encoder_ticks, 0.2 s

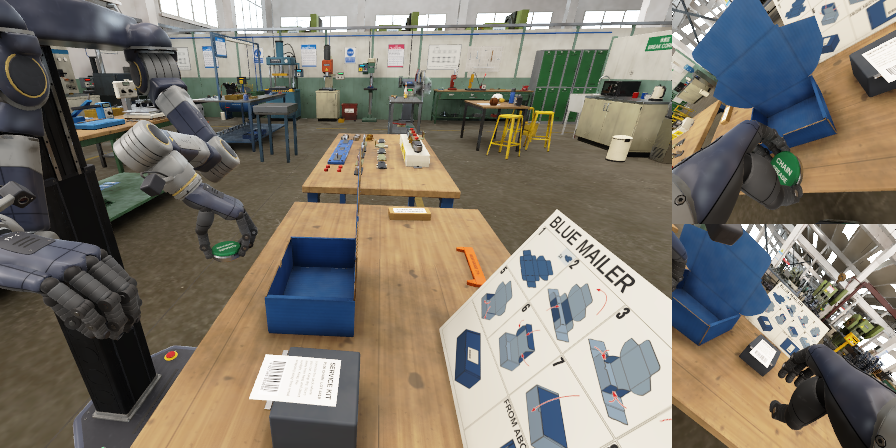R joints 88 16 -26 111 56 -91 -50, 376 -441 993, 32 0 -95, 94 13 32, 35, tips 15 22 124, 21 72 125, 5 72 125, -13 72 122, -27 74 109. L joints -35 50 -51 71 0 -111 93, 401 -165 941, -1 1 -100, -94 -35 0, 47, tips 16 -11 124, 21 -71 126, 4 -75 125, -13 -69 121, -28 -87 109. Torso joints 639. Base. Camera 681 -725 1262, -11 91 -41, 99 11 0
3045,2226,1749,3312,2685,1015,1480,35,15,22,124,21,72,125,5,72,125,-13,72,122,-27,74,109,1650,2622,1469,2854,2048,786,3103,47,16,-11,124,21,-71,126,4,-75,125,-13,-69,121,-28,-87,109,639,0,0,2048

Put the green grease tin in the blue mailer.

3045,2227,1750,3313,2686,1014,1482,35,15,22,124,21,71,125,5,73,125,-13,73,122,-27,74,109,1547,2693,1500,2698,2071,825,3146,33,16,-32,122,21,-58,123,4,-69,124,-13,-67,121,-28,-86,109,639,0,0,2048
